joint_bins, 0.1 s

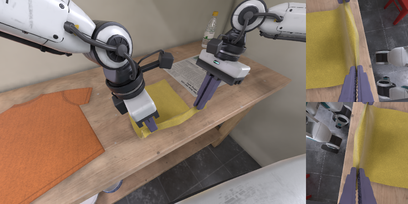R joints 123 68 -118 114 -63 83 -57, 371 -265 258, -11 24 -96, 98 18 -7, 5. L joints 142 -3 -129 106 -24 38 -21, 341 -85 259, -3 -26 -96, -99 -12 6, 4. Torso joints 347. Base. Head -18 48. Camera 145 -24 594, 64 -21 -74, -31 -95 0

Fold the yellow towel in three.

123 118 129 116 132 130 125 1 120 131 127 119 128 136 122 3 128 128 128 128 128 128
